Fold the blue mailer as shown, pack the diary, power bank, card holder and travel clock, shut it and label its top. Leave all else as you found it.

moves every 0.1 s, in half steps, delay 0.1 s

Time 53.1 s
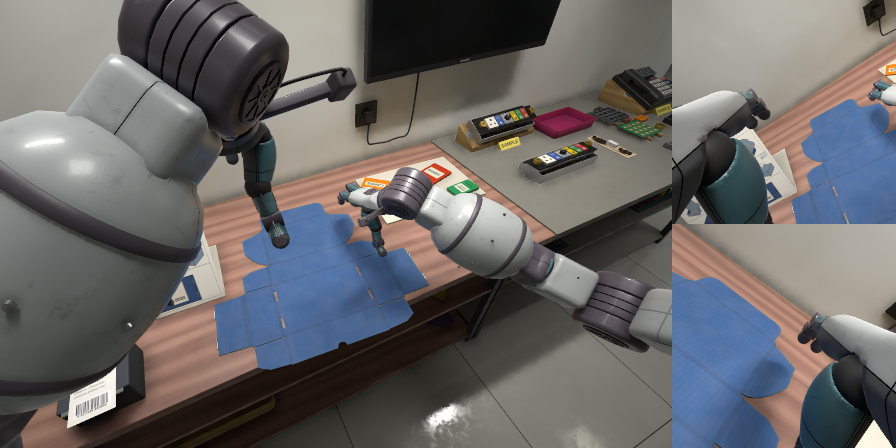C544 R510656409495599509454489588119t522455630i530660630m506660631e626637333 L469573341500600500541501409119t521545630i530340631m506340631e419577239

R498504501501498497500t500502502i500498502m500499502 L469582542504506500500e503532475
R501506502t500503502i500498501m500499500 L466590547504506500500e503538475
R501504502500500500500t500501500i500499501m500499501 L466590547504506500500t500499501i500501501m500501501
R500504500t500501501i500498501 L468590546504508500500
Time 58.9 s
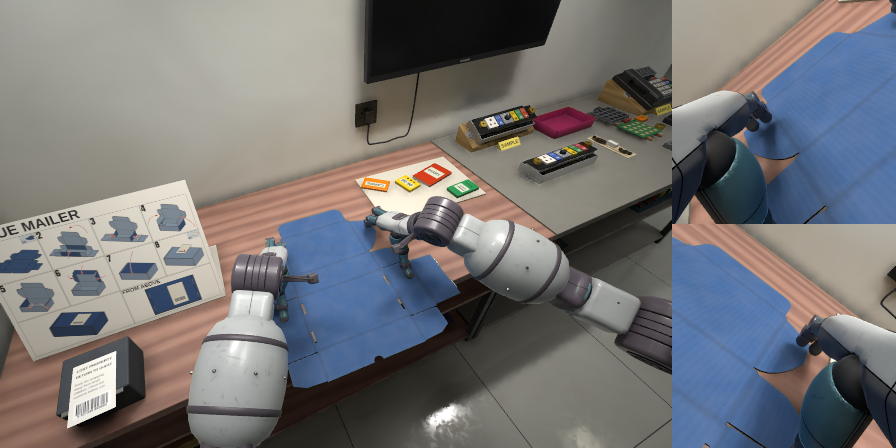C544 R531672402496600507455492589119t523458632i530657634m506657635e647644322 L460672374498600508519508402119t520540633i530344634m506344635e461643232

R533514492 L537512484
R520514497t496503502 L522512491
hold
Rt496503502
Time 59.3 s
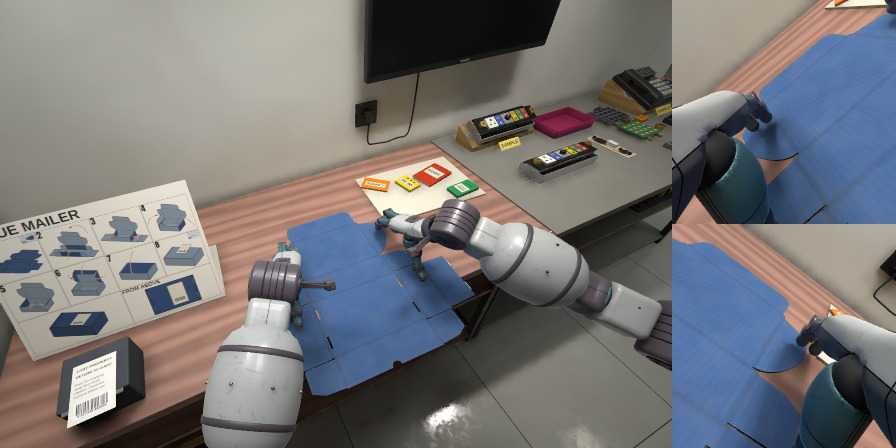C544 R537672400496600507454492589119t521458632i530657634m506657635e651643321 L466672371498600508518508402119t521540633i530344634m506344635e463644231

Lt509498501
R506508500t498503503i500498502m500498502 L504508500
R511488494510502505500t500505506i500495505m500495505 L504488500
R515466484515506507500t500508508i500491508m500491508 L504468499506500500500
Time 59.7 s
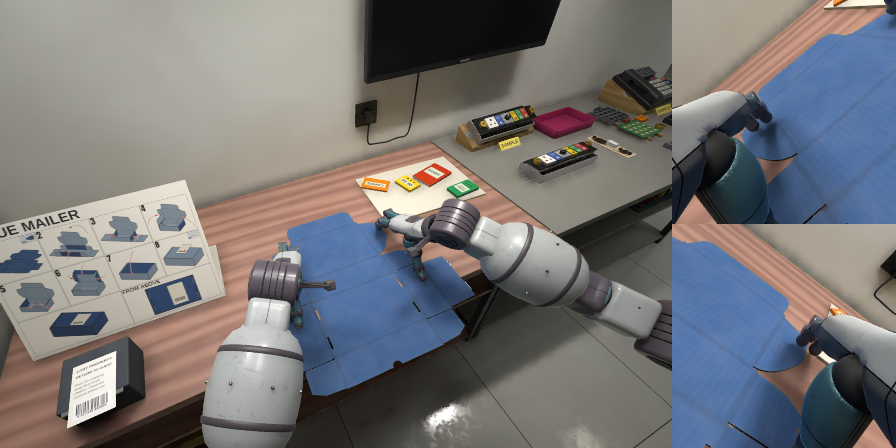C544 R537671400497600507455492589119t521460633i530656635m506656636e652644320 L466671371498600507518508402119t522540633i530344634m506344635e462644231

R512450459521508509500t501511508i500489509m500489509 L499466496503520503500t503500500
R505446434523508510500t500511508i500488509m500489509 L492478490498544505500t495502499
R495460414525506510500t500508505i500489508m500489508e528526444 L487492488493558505500t493502498
R488474402528502511500t500505503i500489507m500489507 L485496489491562505500t494501499
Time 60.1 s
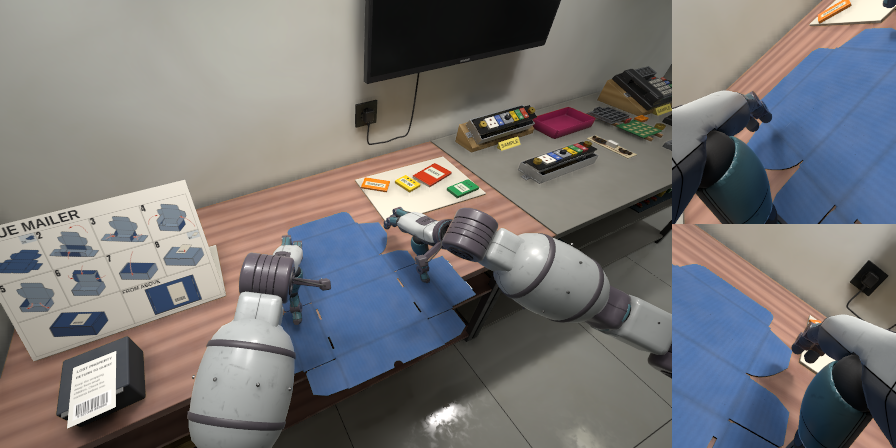C544 R539662392492598519461479590119t521470642i530645644m506645645e656647314 L466666370497600508502508400119t528539634i530344634m506344635e456639230

R486482396528500511500t500503501i500488507m500488506 L486498490491564505500
R488480395528498511500t500502501i500488506m500488504 L488496490491564504500t499500500
R488480395527498509500t500504503i500488504m500488503e518528423 L487496488489564504500
R486482394526500512500t500507504i500495502m500496501e513526422 L488496490489564504500
